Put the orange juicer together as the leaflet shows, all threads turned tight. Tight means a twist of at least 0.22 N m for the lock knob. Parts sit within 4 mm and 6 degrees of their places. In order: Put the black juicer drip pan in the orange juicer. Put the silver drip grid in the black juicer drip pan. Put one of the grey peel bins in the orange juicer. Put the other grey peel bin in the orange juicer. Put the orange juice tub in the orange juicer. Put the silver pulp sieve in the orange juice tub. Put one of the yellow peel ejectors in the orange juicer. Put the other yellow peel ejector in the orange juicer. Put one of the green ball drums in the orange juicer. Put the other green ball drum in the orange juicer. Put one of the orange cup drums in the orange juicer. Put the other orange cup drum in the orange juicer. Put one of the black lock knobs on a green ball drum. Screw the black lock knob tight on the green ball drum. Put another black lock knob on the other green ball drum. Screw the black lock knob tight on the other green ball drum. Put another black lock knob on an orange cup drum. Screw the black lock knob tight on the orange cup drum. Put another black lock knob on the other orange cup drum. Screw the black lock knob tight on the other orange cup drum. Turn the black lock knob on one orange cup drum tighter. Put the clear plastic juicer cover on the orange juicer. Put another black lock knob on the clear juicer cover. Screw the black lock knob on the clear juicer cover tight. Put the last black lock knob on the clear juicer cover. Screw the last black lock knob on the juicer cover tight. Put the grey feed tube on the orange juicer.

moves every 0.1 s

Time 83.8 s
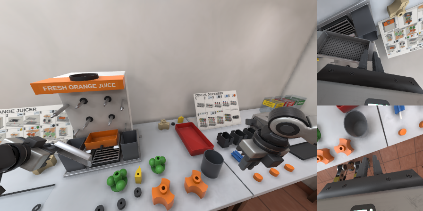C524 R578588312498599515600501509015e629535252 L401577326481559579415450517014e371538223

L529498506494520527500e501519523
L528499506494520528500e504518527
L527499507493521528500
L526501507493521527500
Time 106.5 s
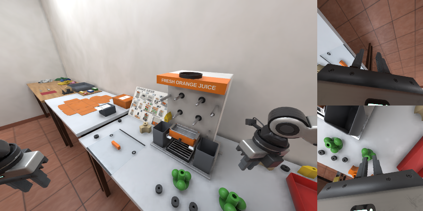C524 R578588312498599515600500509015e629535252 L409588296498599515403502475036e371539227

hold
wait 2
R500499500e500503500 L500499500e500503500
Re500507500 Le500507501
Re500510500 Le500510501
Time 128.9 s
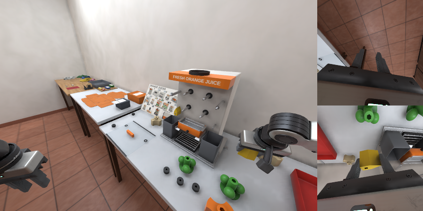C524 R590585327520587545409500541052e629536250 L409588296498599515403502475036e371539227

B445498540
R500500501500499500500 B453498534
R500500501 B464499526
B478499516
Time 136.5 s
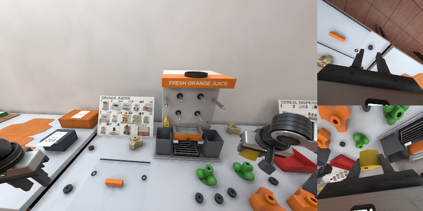C524 R591585326520587546409500541052e630536246 L409588297498599515403502475036e372540232

B510500429
B510499433
B510499437
B509500441
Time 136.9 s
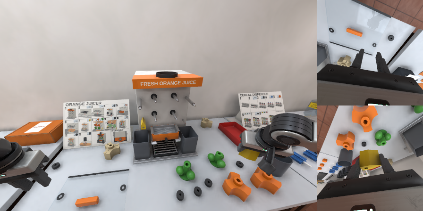C524 R590585326520587546409500541052e629536249 L409588297498599515403502475036e371540228

L499500499 B508500445
R499499500 B507499450
R500500501 B507499455
R500500501 B506500460
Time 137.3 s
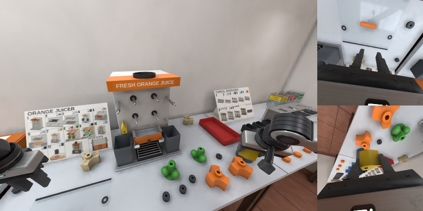C524 R590585327520587546409500541052e629536249 L409588296498599515403502475036e371540227

B505500465
B504500470
R500500500 B504500476
B503500482
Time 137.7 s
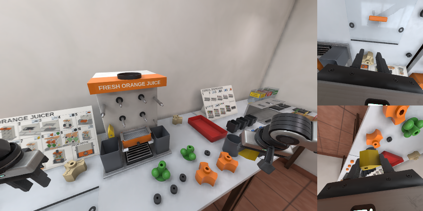C524 R590585327520587546409500541052e629536250 L409588296498599515403502475036e371540228

R499500501 L499500499 B502500488
B501500494
hold
hold
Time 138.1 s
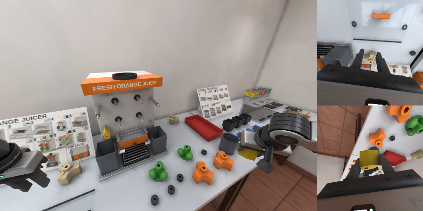C524 R590585327520587546409500541052e629536250 L409588296498599515403502475036e371539227

R481507506
R461515513500499500500
R452519516
R453518515500498500500
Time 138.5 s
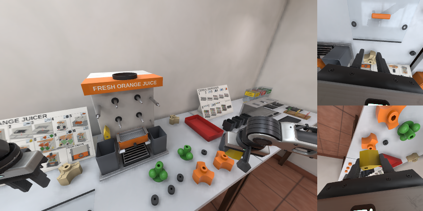C524 R577590331520587545408501540052e624538264 L409588296498599515403502475036e371539227

R454517514
R454517515e471508544
R454518515500498500500e468508541
R454517515e464511538
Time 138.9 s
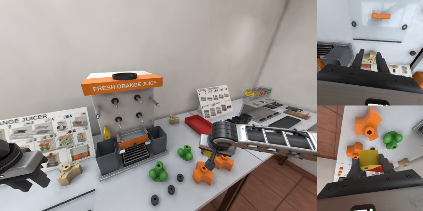C524 R557598337519587546407501538052e612542283 L409588296498599515403502475036e371539227

R454517515e463512534
R454517515500499500500e461510531
R455517515500498500500
R457516514501498500500
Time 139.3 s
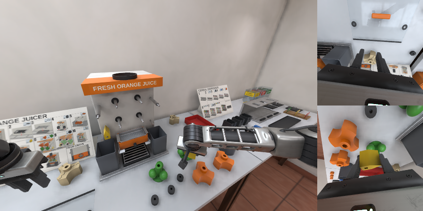C524 R537606344519587546407501536052e595547297 L409588296498599515403502475036e371539227

R460516513
R464517511500499500500
R473521509
R482524506500499500500
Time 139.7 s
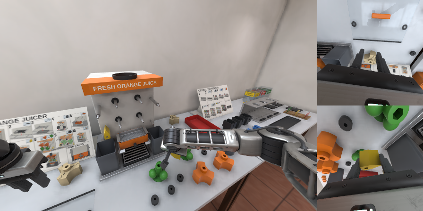C524 R523612348518587546406501535052e580553303 L409588296498599515403502475036e371539227

R491524503
R497520501e494507500
R500513500
R500504500
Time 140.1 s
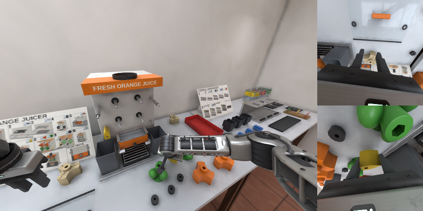C524 R520622350518587546406501535052e576557303 L409588296498599515403502475036e371539227

hold
R500500500
hold
hold
R500506499
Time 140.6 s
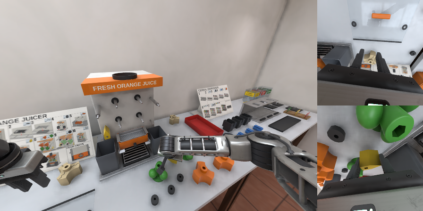C524 R519622350518587546406501535052e576557303 L409588296498599515403502475036e371539227

R500511499
R501512499
R501509500
R500505500
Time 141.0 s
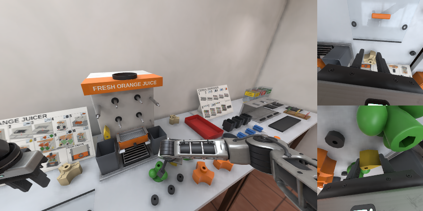C524 R520627349518587546406501535052e576559302 L409588296498599515403502475036e371539227

hold
hold
hold
R500500500500500501520
hold
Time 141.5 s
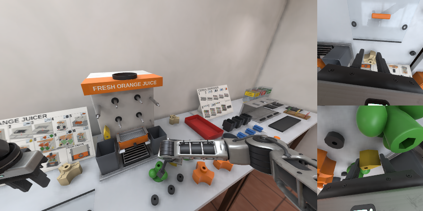C524 R520627349518587546406501535070e576559302 L409588296498599515403502475036e371539227

hold
hold
R500494500
R500484500
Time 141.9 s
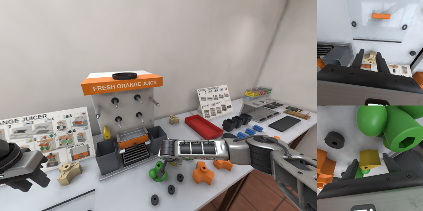C524 R520627349517587546406500535072e576559302 L409588296498599515403502475036e371539227

R500476501
R500473500e504485503
R501474500498495498500
R501477500493488495500
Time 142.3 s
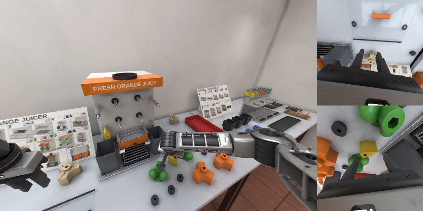C524 R520616349517587546405502532072e578553303 L409588296498599515403502475036e371539227

R502484500489481493500
R502491499487475492500
R502495499487472492500
R502497499487472493500
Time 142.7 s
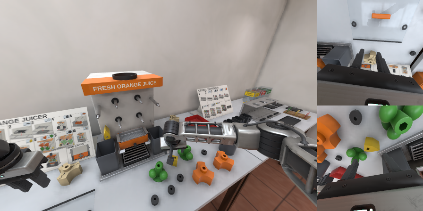C524 R520611349513593535401515497072e580548304 L409588296498599515403502475036e371539227

R502497499487471494500
R502497499487470494500e501490501
R502497499487470495500
R502497499488470497500
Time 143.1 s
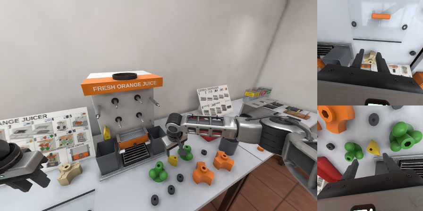C524 R521609349508597522414518452072e580544304 L409588296498599515403502475036e371539227

R502497499489470498500
R502496499489470499500
R502498499489470500500
R502502499490470501500
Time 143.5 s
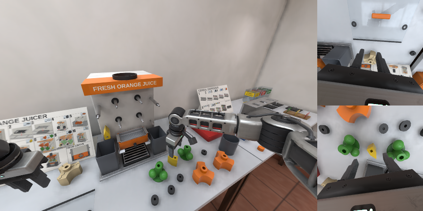C524 R522608348503600509440509421072e580544304 L409588296498599515403502475036e371539227

R502510499492476501500
R501517499496485501500
R500517499498493501500
R500509500
